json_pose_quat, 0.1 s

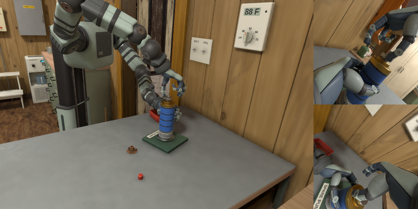R 565 -207 200, 0 0 -100, 79 61 0, 51, tips 15 7 104, 20 70 106, 5 71 105, -8 34 56. L 560 -237 125, 14 -99 -2, -99 -14 0, 52, tips 13 -6 105, 17 -71 105, 3 -71 105, -11 -70 102. Base. Camera 752 -983 470, -29 88 -37, 95 32 4
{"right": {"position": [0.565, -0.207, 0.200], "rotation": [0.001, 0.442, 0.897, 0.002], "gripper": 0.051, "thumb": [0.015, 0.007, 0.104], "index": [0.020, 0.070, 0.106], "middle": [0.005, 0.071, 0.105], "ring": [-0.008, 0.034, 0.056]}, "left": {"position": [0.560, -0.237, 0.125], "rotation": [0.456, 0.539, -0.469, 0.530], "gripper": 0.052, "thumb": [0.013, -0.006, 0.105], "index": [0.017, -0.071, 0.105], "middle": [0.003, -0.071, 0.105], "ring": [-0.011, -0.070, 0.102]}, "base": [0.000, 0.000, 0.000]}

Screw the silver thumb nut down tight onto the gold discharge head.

{"right": {"position": [0.562, -0.230, 0.200], "rotation": [0.001, 0.442, 0.897, 0.003], "gripper": 0.050, "thumb": [0.013, 0.008, 0.104]}, "left": {"position": [0.559, -0.238, 0.125], "rotation": [0.455, 0.541, -0.468, 0.529], "gripper": 0.037, "thumb": [0.014, -0.024, 0.103], "index": [0.018, -0.062, 0.104], "middle": [0.003, -0.066, 0.104], "ring": [-0.011, -0.067, 0.102]}}
